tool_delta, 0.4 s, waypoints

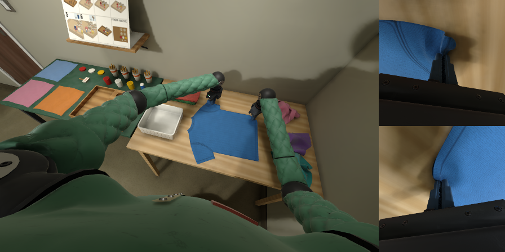R 426 796 581, 0 100 1, -84 1 -54, 3. L 164 787 713, 0 100 1, 72 0 70, 3. Base. Camera 1602, 0 84 55, 100 0 0

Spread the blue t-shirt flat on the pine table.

R506507487507494480503 L491486470493504484497 B500500500
